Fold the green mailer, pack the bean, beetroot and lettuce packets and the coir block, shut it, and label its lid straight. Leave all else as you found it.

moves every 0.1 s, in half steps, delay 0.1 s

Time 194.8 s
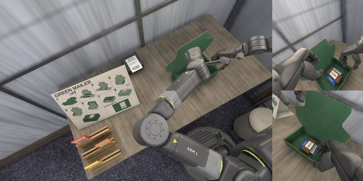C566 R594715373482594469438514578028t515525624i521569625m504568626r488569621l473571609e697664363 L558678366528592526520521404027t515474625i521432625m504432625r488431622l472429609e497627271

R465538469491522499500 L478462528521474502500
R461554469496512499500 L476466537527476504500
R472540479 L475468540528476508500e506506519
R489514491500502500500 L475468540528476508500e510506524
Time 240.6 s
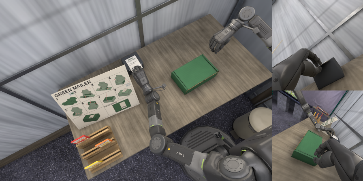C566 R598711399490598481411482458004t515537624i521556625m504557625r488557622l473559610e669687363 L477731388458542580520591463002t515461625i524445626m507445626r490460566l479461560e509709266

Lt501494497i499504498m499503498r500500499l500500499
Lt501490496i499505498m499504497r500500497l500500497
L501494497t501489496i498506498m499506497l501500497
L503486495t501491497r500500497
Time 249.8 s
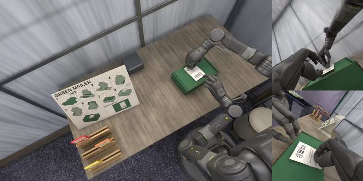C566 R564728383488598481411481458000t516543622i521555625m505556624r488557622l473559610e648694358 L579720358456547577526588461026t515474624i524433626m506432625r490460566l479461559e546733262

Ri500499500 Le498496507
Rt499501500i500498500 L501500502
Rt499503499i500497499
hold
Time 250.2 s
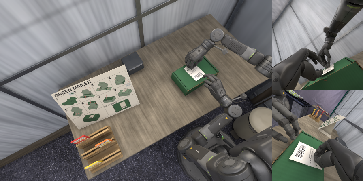C566 R564728383488598481411481458000t516543622i521554625m505555624r488557622l473559610e648694358 L579720358456547576526588461026t515474624i524433626m506432625r490460566l479461559e545732263

R504512501t499501500i500498499 L494496496
R502498499 L469484476
R501484497 L442470456499500498500
R499474498t500501500 L421464458496502495500e428486458
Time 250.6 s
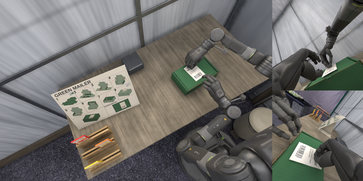C566 R564727383489598481411482458000t516542623i521554625m505555625r488557622l473559610e648694358 L573717354456547576527588461026t515474624i524433626m506432625r490460566l479461559e540732258

R501468496t499495502i500502501m499501501 L414464473491504492500e420474467
R510474480 L408466496488506489500e419466477
R522482464 L405468511485508486500e419458484
R528496455t500498500m500501500 L404468520485510486500e418450486
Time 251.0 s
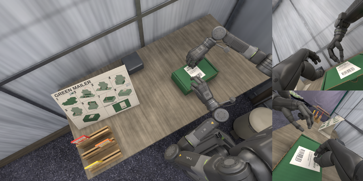C566 R565722381490598481411482458002t515538624i521556625m504556626r488557622l473559610e650693359 L557711351462555574531583454026t515474624i524433626m506432625r490460566l479461559e527727253

R526506458 L402468521483510487500e419442484
R516516472 L406470520483508487500e424438484
R506512487 L440480511490506488500
L478492503496502495500
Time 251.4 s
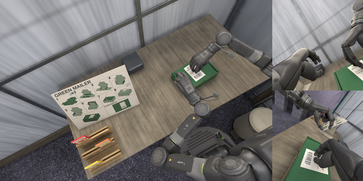C566 R569724374490598481411482459004t515537624i521556625m504556625r488557622l473559610e658699357 L537706356473567570535574443026t515474624i524433626m506432625r490460566l479461559e510716250

hold
hold
R504504499 L488490502497502497500
R504510499503500501500 L466484505492504494500
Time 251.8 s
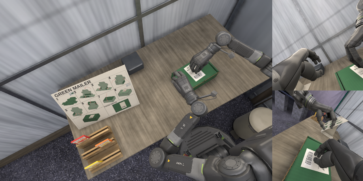C566 R569724374490598481411482458004t515537624i521556625m504557625r488557622l473559610e658699357 L536706356475568569536573442026t515474624i524433626m506432625r490460566l479461559e508714250

R502518499 L437478512489506491500
R500520500 L421474515486508488500
R499514498 L442478510
L480490502497502497500
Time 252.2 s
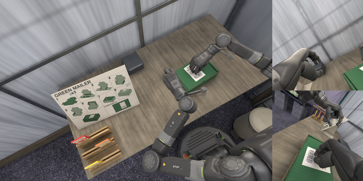C566 R569727374489598482411482458003t516538624i521556625m504557625r488557622l473559610e659700356 L522701358483575564538565434026t515474624i524433626m506432625r490460566l479461559e499703247

R501498497 L500498500
R501486497
R501474497t500499501
R503470495
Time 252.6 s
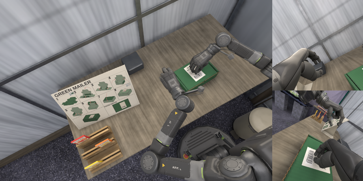C566 R569726374489598482411483458004t515537624i521556625m504557625r488557622l473559610e658700356 L522701359483575563538564434026t515474624i524433626m506432625r490460566l479461559e499703247

R512476484
R518484471
R523496465
R521506466
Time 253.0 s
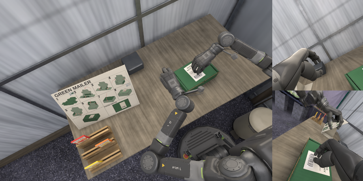C566 R572722370489598482411482458004t515537625i521556625m504557625r488557622l473559610e661700357 L522701358483575564538564434026t515474624i524433626m506432625r490460566l479461559e499703247

R514518477
R508524491
R502526499
R502524499
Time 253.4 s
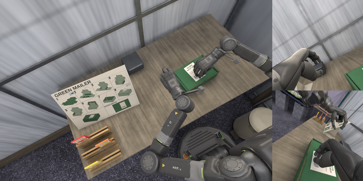C566 R574727367489598482411482458004t515537625i521556625m504557625r488557622l473559610e665704354 L522701358483575564538564434026t515474624i524433626m506432625r490460566l479461559e499703247

R501514497
hold
Rt500499500
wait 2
Rt500498500
hold
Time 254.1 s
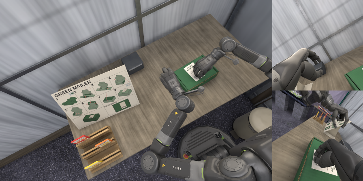C566 R574728367489598482411482458003t515538624i521556625m504557625r488557622l473559610e665704354 L522701358483575564538564434026t515474624i524433626m506432625r490460566l479461559e499703247

L501498497
Rt500498501
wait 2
R501496497t500491501i500506500m500506500r500506500l500506500 Lt500505500i500494499m501495500
R501482497t501483500i500512500m500512500r500508499 Lt500508500i500492499m501492500
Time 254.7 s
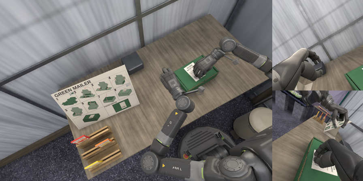C566 R574728367489598482411482458003t515538624i521556625m504557625r488557622l473559610e665704354 L522701358483575564538564434026t515474624i524433626m506432625r490460566l479461559e499703247

R507462502t501480500i500513500m500512500r500508499l499511500 Lt500507500i500493500
R517448507t500490500m500508500r500509500l500508500
R535440518500502500500t499499500l500507499
R553442529502506499500
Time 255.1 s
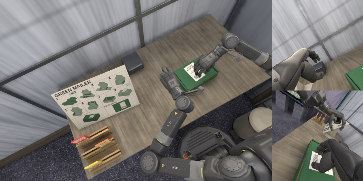C566 R576720368489598482411482458034t515520625i521569625m504569625r487568621l472570610e666702356 L522701358483575564538564434041t515481624i524425626m507425625r490460566l479461559e499703247

R568450537503514501500t500503500
R579458542505520503500
R583466543507526502500
R584468545507530502500
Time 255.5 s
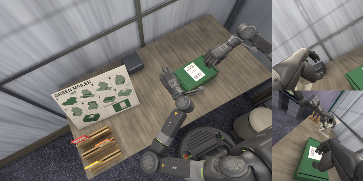C566 R592709378486598487406483471031t515523625i521570625m504570625r487570621l472573609e681697357 L522701358483575564538564434042t515481624i524425626m507424625r490460566l479461559e499703247

R584470545506532500500e582478488
R584468545509532501500
R583470543509530501500
R579470542507528502500
